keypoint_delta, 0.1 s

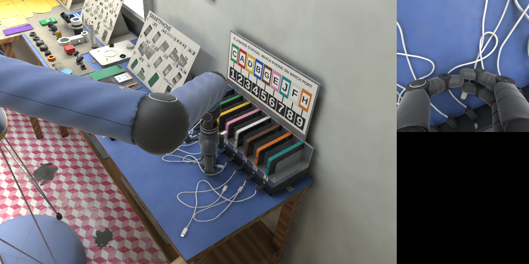R 50 993 941, 2 100 0, 0 0 100, 0, tips 0 -10 157, 15 4 159, -15 8 159. Base. Camera 1001, 1 66 75, 100 -1 0

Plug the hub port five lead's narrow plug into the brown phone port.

R494502499497500500501500500t500501500i500498499m500499500
